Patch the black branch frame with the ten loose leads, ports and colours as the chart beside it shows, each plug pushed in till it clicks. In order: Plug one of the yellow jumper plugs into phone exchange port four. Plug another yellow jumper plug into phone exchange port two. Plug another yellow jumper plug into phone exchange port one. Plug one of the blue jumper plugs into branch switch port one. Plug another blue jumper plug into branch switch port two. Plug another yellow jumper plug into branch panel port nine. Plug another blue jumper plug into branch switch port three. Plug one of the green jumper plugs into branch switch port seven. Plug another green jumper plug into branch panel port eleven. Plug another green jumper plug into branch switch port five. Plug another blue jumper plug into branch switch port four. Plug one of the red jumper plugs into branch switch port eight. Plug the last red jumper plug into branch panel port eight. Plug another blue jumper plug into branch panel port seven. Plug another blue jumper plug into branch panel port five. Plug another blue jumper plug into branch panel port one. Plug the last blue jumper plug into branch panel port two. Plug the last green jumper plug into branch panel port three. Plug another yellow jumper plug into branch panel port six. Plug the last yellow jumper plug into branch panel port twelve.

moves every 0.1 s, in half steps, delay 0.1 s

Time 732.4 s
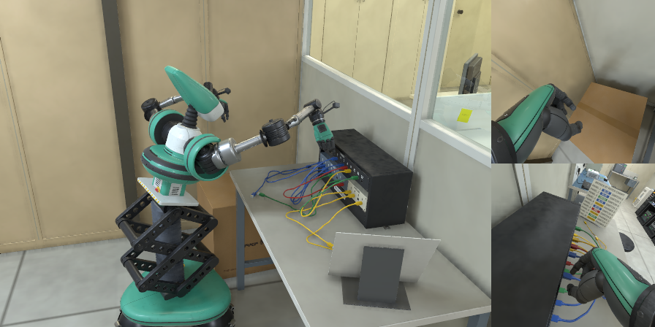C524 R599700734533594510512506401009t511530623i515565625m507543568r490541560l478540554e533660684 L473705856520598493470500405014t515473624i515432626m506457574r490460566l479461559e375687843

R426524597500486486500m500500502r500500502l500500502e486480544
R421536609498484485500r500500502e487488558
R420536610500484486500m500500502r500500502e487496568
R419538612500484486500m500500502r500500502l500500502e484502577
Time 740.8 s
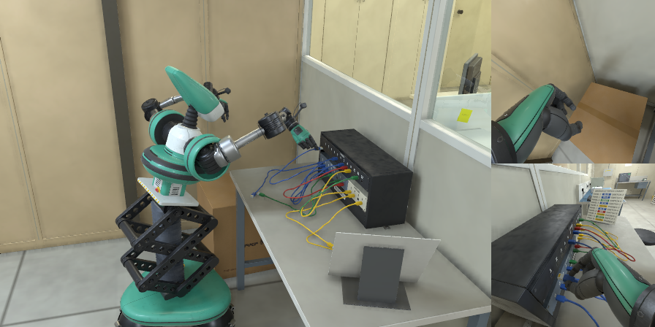C524 R585707761564577510519496402002t516536624i516560625m507545563r490543556l478542551e530659702 L473705856520598493470500405014t515473624i515432626m506457574r490460566l479461559e375687843

R515502498492490502500
R517502499493492500500
R513500501
R510498504
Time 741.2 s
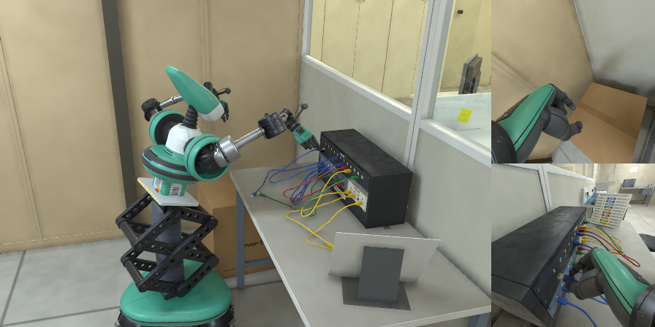C524 R588707761563577509524492403002t516536624i516560625m507545563r490543556l478542551e530659701 L473705856520598493470500405014t515473624i515432626m506457574r490460566l479461559e375687843

R510498504
R508500503
R509500501
R512500503t502512496i502487495
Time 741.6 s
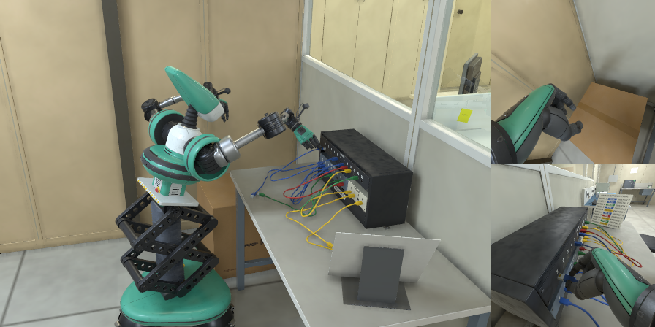C524 R589707762563577509524492403002t515536624i516560625m507545563r490543556l478542551e530660703 L473705856520598493470500405014t515473624i515432626m506457574r490460566l479461559e375687843

R515502502t503515495i503485494
Rt504517494i503483493
R507500500t505519493i504481493
Rt506522492i504479492
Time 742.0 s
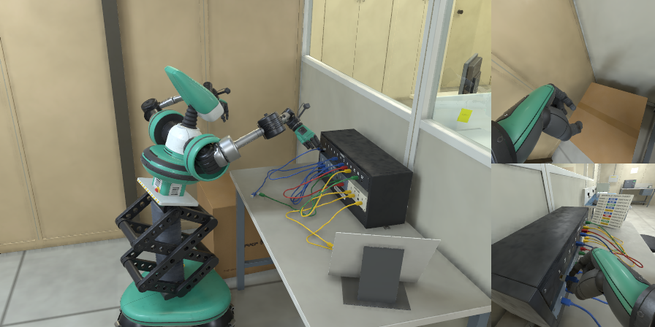C524 R590707762563577509524492403001t513536624i516559625m507545563r490543556l478542551e530660703 L473705856520598493470500405014t515473624i515432626m506457574r490460566l479461559e375687843

Rt506523491i504478491
Ri501478490
Ri498478489
R500502500t506522491i498479490
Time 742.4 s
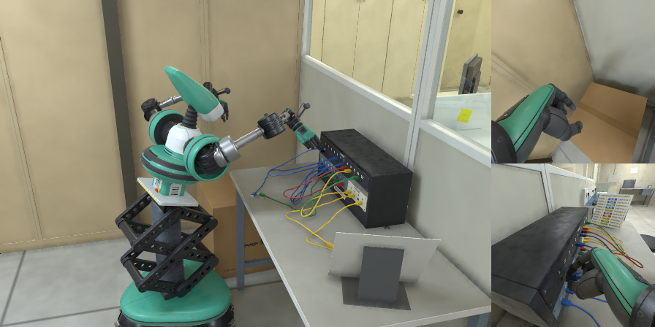C524 R590707762563577509524492403000t510537623i518559625m507545563r490543556l478542551e530660703 L473705856520598493470500405014t515473624i515432626m506457574r490460566l479461559e375687843

R488500497t507521492i504480492
R483498494t506519493i503483493
R483498494t505512497i501489497
R488498497t505510497i501490497
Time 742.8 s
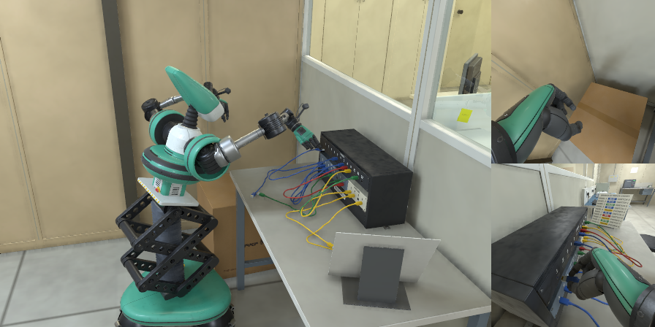C524 R588707761563577509524492403001t511536624i516559625m507545563r490543556l478542551e530660702 L473705856520598493470500405014t515473624i515432626m506457574r490460566l479461559e376688843

hold
hold
hold
hold
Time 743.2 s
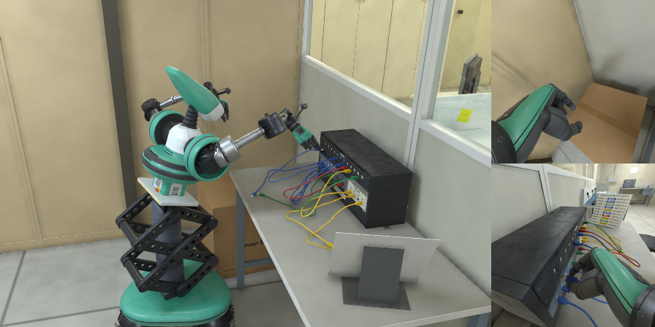C524 R587707761563577509524492403002t513536624i516560625m507545563r490543556l478542551e530659702 L473705856520598493470500405014t515473624i515432626m506457574r490460566l479461559e375688843

Rt502511497
hold
hold
hold
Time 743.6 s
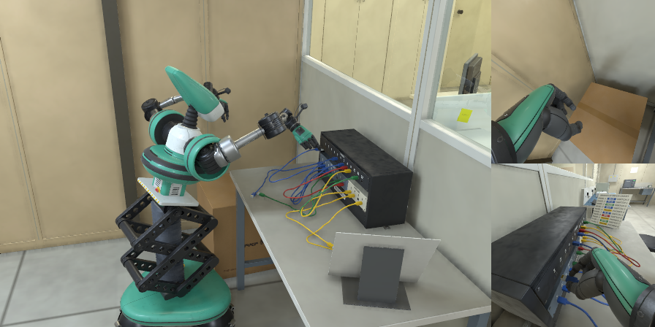C524 R587707761563577509524492403002t513536624i516560625m507545563r490543556l478542551e530659702 L473705856520598493470500405014t515473624i515432626m506457574r490460566l479461559e375687843

hold
Rt501511496
hold
hold
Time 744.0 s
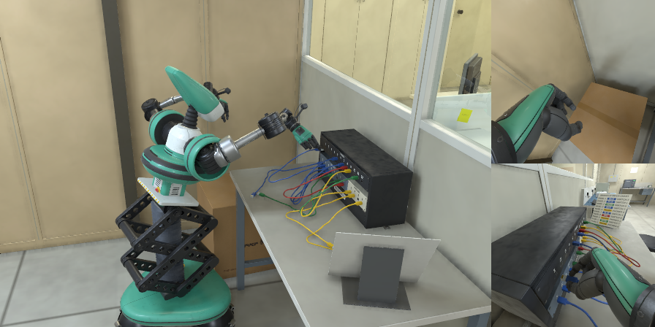C524 R587707761563577509524492403001t512536624i516560625m507545563r490543556l478542551e530659702 L473705856520598493470500405014t515473624i515432626m506457574r490460566l479461559e375687843

hold
hold
hold
hold
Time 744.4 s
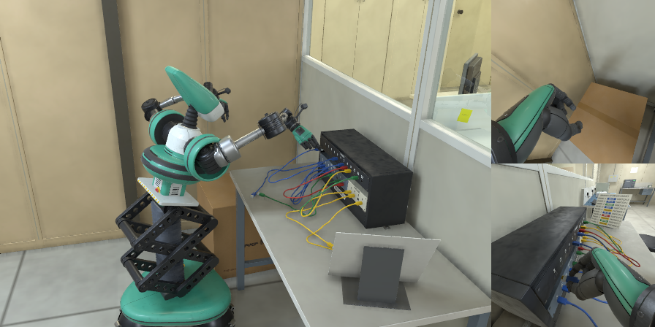C524 R587707761563577509524492403001t511536624i516560625m507545563r490543556l478542551e530659702 L473705856520598493470500405014t515473624i515432626m506457574r490460566l479461559e375687843

hold
hold
R503498499509502496500
R504494500517502492500
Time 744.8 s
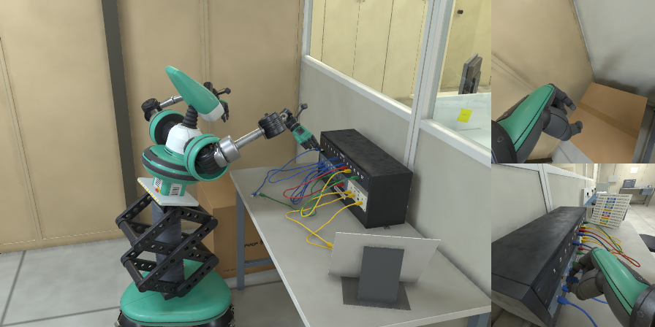C524 R587707761563577509524492403001t511536624i516560625m507545563r490543556l478542551e530659702 L473705856520598493470500405014t515473624i515432626m506457574r490460566l479461559e375687843

R504494500521502490500t502510497i502488496
R504494500520502491500
R503496499513500494500
R501496498506500499500
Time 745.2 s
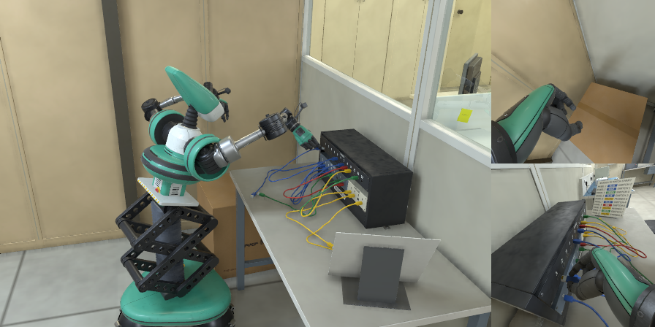C524 R589706762568571519522505403001t511536624i516560625m507545563r490543556l478542551e531659698 L473705856520598493470500405014t515473624i515432626m506457574r490460566l479461559e375687843

R500498500
hold
hold
hold
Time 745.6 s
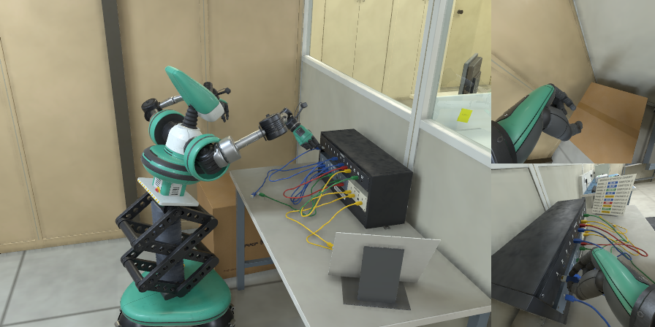C524 R589706762568571520522506403001t511536624i516560625m507545563r490543556l478542551e531659697 L473705856520598493470500405014t515473624i515432626m506457574r490460566l479461559e375687843

hold
hold
hold
hold
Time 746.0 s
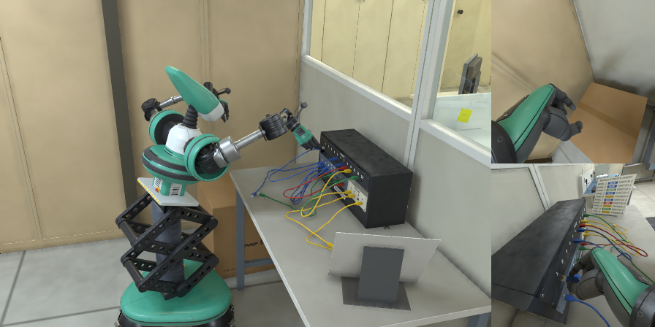C524 R589706762568571519522505403001t511536624i516560625m507545563r490543556l478542551e531659697 L473705856520598493470500405014t515473624i515432626m506457574r490460566l479461559e375687843

hold
hold
hold
hold
